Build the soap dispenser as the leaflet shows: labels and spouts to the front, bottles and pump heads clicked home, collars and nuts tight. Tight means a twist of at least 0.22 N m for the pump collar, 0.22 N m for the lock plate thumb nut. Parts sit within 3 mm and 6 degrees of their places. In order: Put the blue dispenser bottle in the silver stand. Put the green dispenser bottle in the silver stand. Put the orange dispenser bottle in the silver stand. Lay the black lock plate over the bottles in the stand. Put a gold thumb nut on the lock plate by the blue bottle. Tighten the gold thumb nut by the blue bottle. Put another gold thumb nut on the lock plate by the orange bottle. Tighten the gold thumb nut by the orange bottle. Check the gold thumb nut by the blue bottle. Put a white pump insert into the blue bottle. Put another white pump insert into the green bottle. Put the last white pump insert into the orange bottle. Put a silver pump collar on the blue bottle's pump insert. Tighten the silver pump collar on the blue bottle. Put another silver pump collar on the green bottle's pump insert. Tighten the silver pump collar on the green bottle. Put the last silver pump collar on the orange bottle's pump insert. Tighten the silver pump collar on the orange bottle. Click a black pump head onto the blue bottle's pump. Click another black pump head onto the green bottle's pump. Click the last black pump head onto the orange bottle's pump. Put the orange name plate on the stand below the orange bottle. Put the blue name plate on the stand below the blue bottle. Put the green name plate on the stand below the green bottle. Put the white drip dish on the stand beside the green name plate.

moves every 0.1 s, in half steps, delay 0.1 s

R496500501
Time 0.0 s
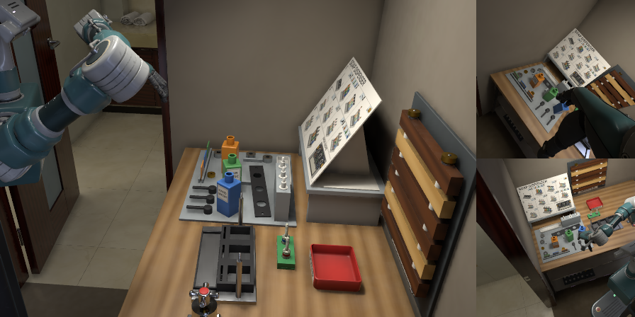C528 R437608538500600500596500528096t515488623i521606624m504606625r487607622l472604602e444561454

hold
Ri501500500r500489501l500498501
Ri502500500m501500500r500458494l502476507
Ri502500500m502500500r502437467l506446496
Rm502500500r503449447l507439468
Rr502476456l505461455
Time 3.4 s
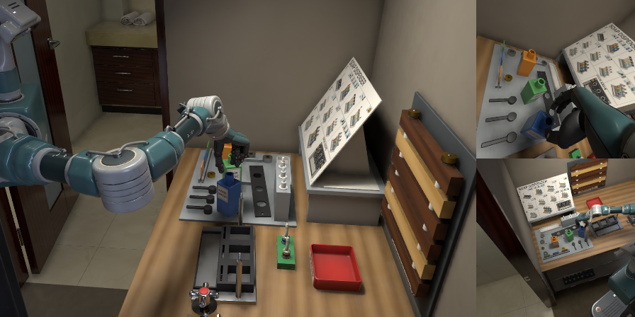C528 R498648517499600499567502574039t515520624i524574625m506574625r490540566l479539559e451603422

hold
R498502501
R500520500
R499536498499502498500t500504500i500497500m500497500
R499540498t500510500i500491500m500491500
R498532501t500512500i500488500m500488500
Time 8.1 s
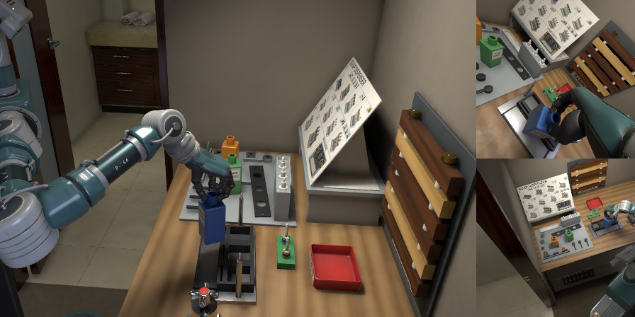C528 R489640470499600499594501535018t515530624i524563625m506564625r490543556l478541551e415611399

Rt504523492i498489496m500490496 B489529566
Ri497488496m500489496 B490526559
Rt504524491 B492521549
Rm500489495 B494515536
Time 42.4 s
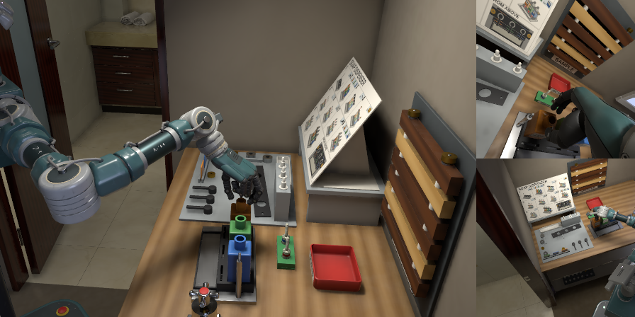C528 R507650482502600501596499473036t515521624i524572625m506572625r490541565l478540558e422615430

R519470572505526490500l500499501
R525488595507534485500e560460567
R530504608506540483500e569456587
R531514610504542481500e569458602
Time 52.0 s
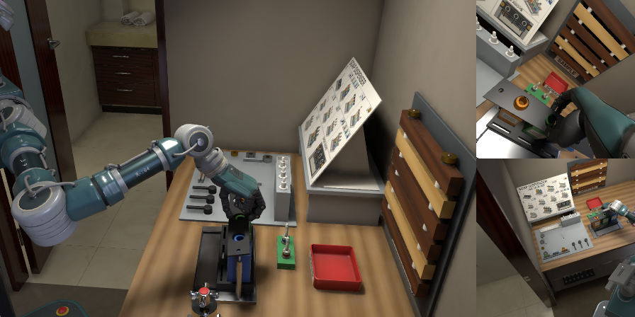C528 R506650462500600499600500497036t515522624i523572625m507573625r490543556l478542551e411623423

R498498501t501511498i499496499
R500498500501500504500t501508499i499497500m499497500
R507494497503502520500r500500501
R514490497506502534500l501499501
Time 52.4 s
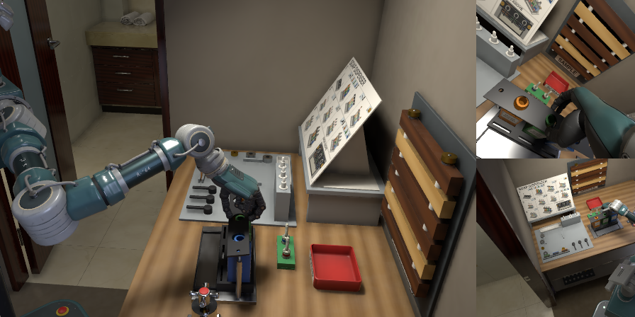C528 R507650462497600500600503497036t515522625i523573626m506573626r490543556l478542551e412623423

R511490500504502526500t500507499i500496499m500497499r500499501
Rt500505499i500497499r500499501l501499502
Rm500498499r500499502
R494496500t500504499r500499503l500499502
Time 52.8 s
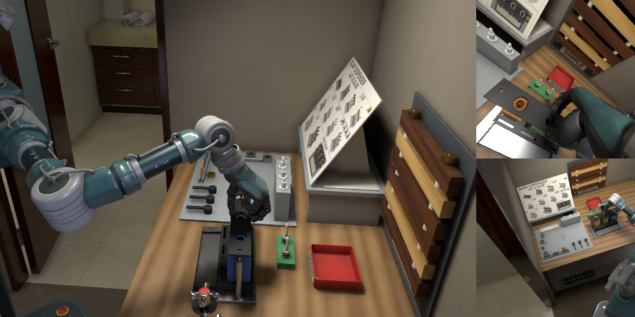C528 R508649462481598502598519496036t515522625i524572625m506573625r490542558l479541553e419618427

Ri500498500m500499500r500499503l500499502
Rt500507499i500497500m500498500
R499498503t501511498i500495499m500496499r500500499l500501500
R497498503r500501497l500501498
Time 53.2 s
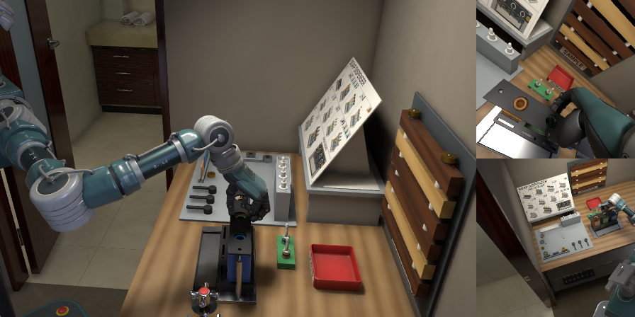C528 R508649462482598502598518496036t515522625i524573626m506573626r490541561l478540555e419618427

Rt501509498i499496499
Rt501508498m500497499
Rt501507499i499497500
Rt502508498
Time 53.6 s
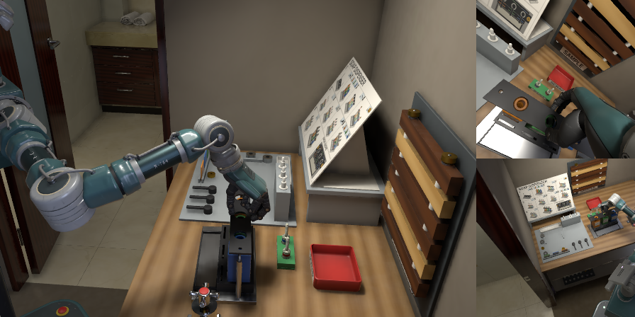C528 R508649462482598502598518496036t515522624i523572625m506573625r490542558l478541553e419618427

R496502500502500499500t502512498i500495499m500495499l500501499
R496508500504502499500t502511498r499501499
R497510499m500496499r499501498l500501499
R497504499t501510498
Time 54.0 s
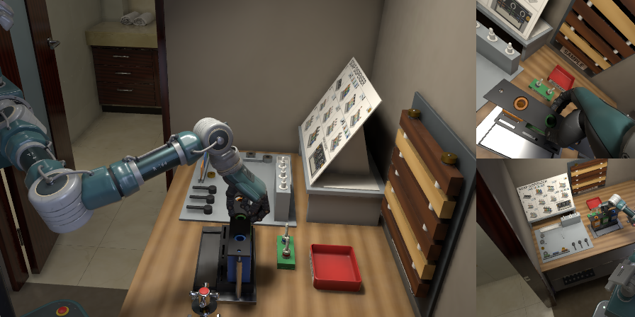C528 R508651462482598504598518495036t516522624i524572625m507573625r490543557l478542552e418618427

hold
Rt501509498i499496499
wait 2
R496500501t502513498i499495499m499496499
R496504501t502515497i499494499m499495499
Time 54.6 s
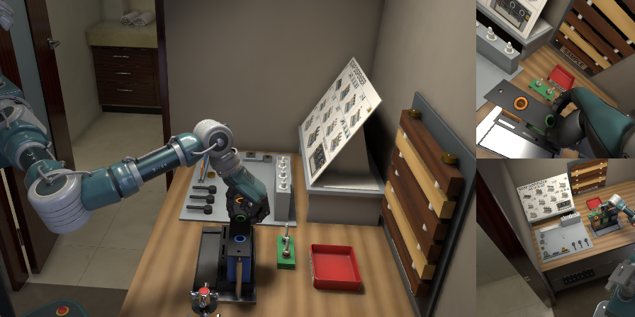C528 R508651462482598504598518495036t516522624i523572625m506573625r490543556l478542552e418618427

Ri499493499m499494499l501500499
Rt502514497i500494499m500495499
Rt502512498
Rt502510498i500495499m500496499
R497500499t501509498i499496499m500497499
R497506499t501507499i499497500r500500501l500499501
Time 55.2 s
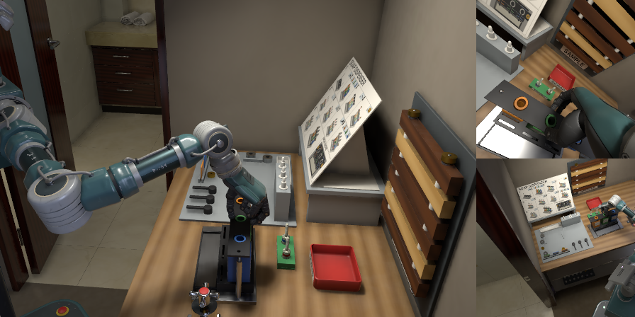C528 R508652462482598504598518495036t516522625i524572625m506573625r490543556l478542551e418618427

R496512501m500498500r500499502l500499502
R496516501t501509499i500496500m500497500
R496516500r500500501
R496512500t501507499i500497500m500498500
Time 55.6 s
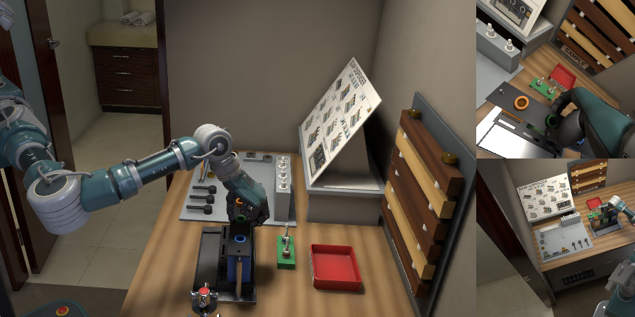C528 R508654462483598504598518495036t516522625i523572626m506573625r490542558l478541552e418619426

Rt501505499i500497499r500500501l501500501
Rt501505499i500498500m500499500r500499502l501499502
Rt500504499r500499503
R496502500500500500500t500503500i500499500r500500502
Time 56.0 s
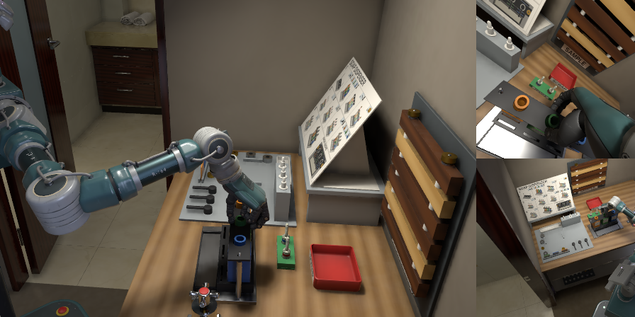C528 R508655462483598504598518495036t516522625i524572626m506573625r490542559l478541554e417619426

Rt500501500i500499500r500500499l500501499
Rt500499500i500500499m500501500
Ri500501500m500502500r500500498
Rt500498500i500502500m500503500
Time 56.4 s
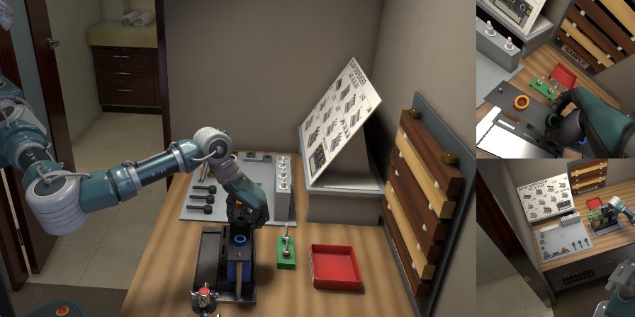C528 R508655462483598504598517495036t516521625i524573626m506573625r490541560l478541554e417619426

Rt500497500i500503500m500504501
Rt500493500i500506500m500507501r500500501l500499501
R498498501t500491500i500508500m500510501r500500503l500500502
Ri500506500m500506500r500500504l500500502
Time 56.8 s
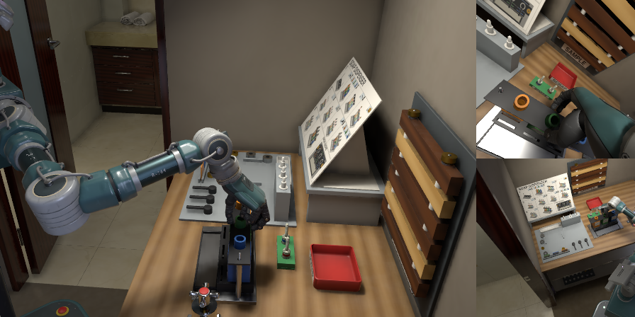C528 R508656462482598504598518495044t516518625i524576626m506577626r490541559l478541554e417619426

Rt500497500m500502500l500500502
Rr500500502
Rr500500502l500500502
Rr500500502
hold
R496496501t500502500i500497500m500497500r500499502l501498502
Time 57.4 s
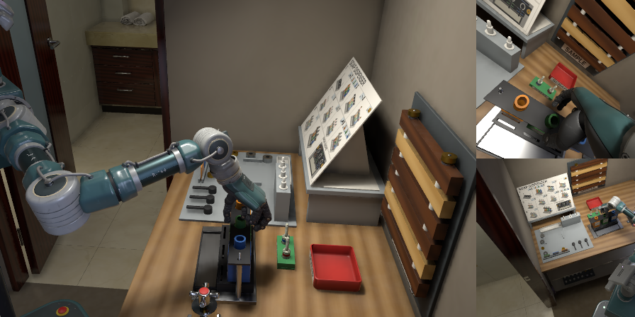C528 R508655462482598504598518495056t515512625i524582626m506582626r490541564l478541557e417619426

R496478501t500504500i500495500m500494500
R496458501i500495500l501499502
R495446510500498500500t499504500i500495500m500494500
R497446525499496498500t499504500i500495500
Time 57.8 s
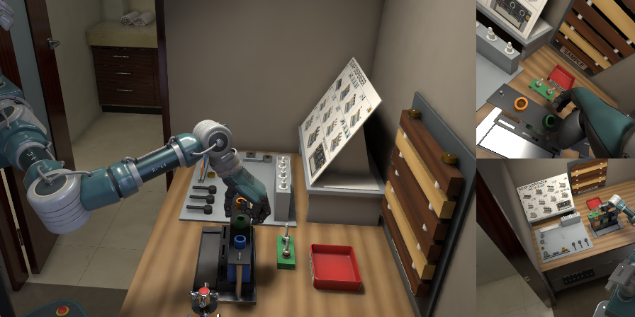C528 R508650462483598504598518495047t516515625i524577626m506577626r490540566l479539559e418618426

R496458553499490498500t500504500
R494472581499482498500t500503499m500498499
R493480605499478496500m500500499
R491486617500476496500t500501500
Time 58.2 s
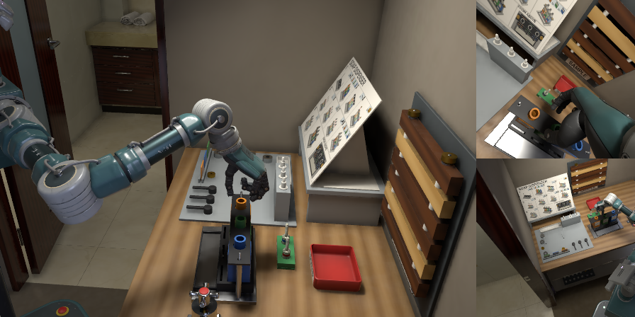C528 R507641479484599501599516507038t515520624i524573626m506573625r490540566l479539560e424614431

R490494621500476496500
R490502621500476496500
R492512621500474496500
R491520619500474496500
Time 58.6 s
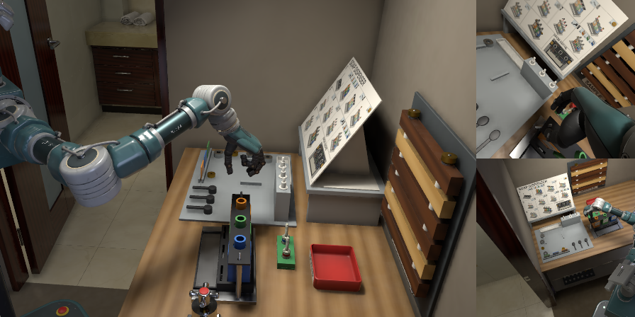C528 R506642505487599499596513525038t515520625i524573626m506574625r490540566l479539560e433609440

R491524619500476496500e536476550
R491526619502476495500
R491524617502476495500
R490530615502476495500
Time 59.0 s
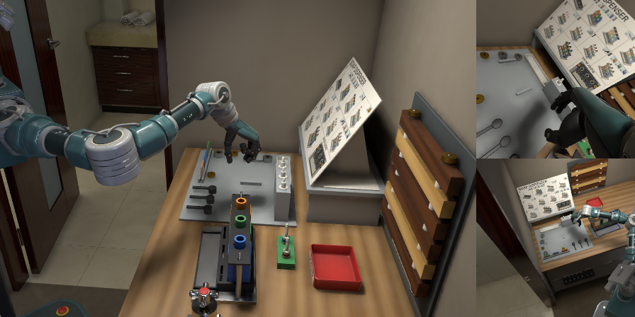C528 R505648531491599497590510543038t515520625i524573626m506574625r490540566l479539560e441605452

R491532617502476495500
R493532616502476495500
R493534616503476497500e531496582
R492534614503478497500e526496584
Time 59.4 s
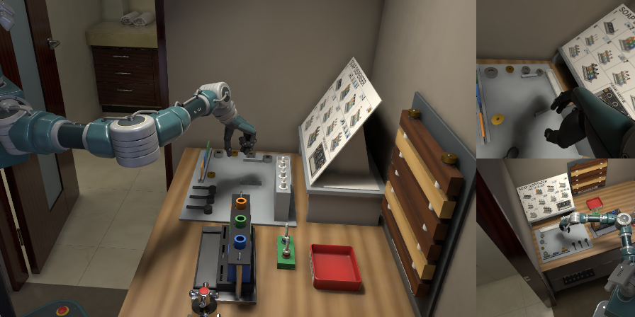C528 R504656556494600497581507559038t515520625i524573626m506574625r490540566l479539560e449603469

R491536612502478495500
R489538613502476495500
R491540612503476497500
R491540612505478496500
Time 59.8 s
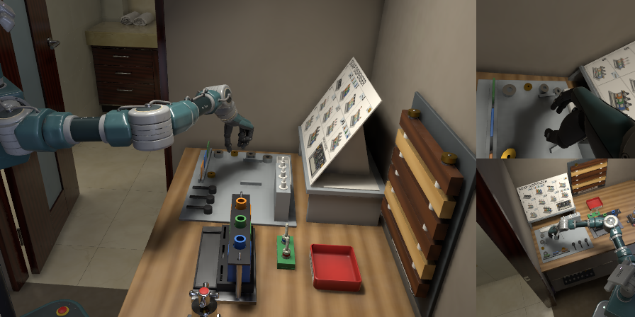C528 R503664578496600497571505570038t515520625i524573626m506574625r490540566l479539560e452604483

R492540608504478494500
R493540601502478495500e496530596
R493532578503484497500e493526578
R495522553503490497500e493522554
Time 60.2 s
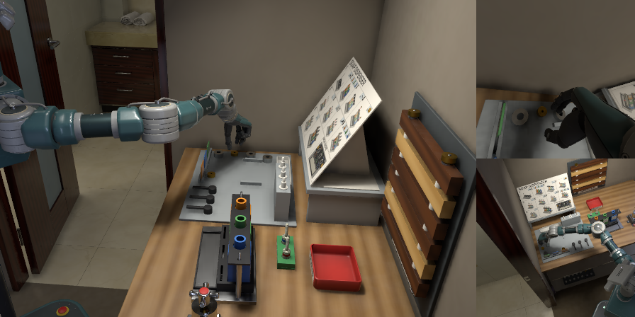C528 R502673602499600499558502582038t515520625i524573626m506574625r490540566l479539560e453611508

R496510523e495516527
R498498507502498499500e500508511
R497496499e501504504
Re500504506
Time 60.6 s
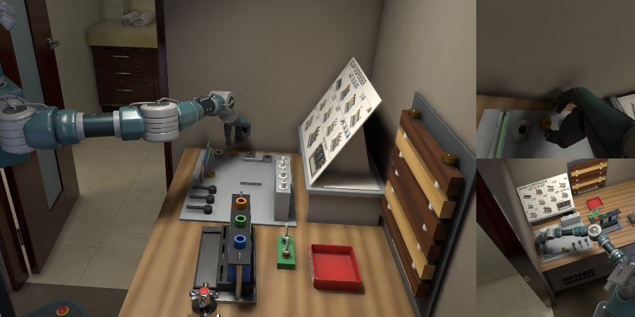C528 R502675606499600500555501583038t515520625i524573626m506574625r490540566l479539560e452613511

hold
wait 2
R497498497
hold
hold
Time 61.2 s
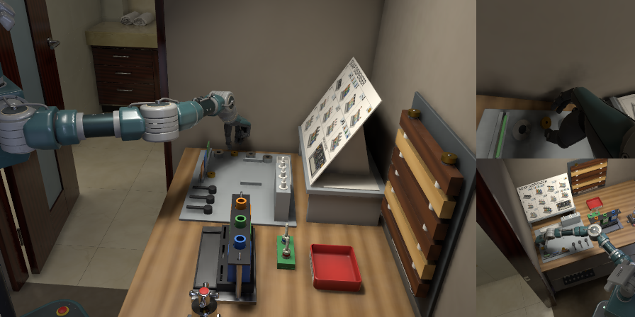C528 R502675605499600500556501583038t515520625i524573626m506574625r490540566l479539560e452613511

hold
R496518500
R497536499499500498500t500504500i500496500m500498501
R498544501t500509500i500494500m500492501
